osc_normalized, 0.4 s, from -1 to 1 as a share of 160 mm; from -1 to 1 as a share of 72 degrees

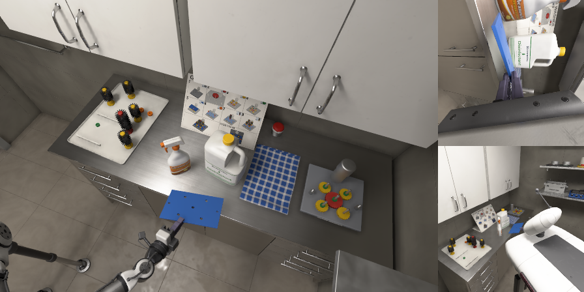R 775 -311 112, 89 33 -32, 24 26 94, 4. Base. Camera 695 -600 1124, 36 39 -85, 77 -64 3

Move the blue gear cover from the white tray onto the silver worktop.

[0.035, -0.008, -0.011, 0.005, -0.003, -0.019, 0.99, 0.000, 0.000, 0.000]
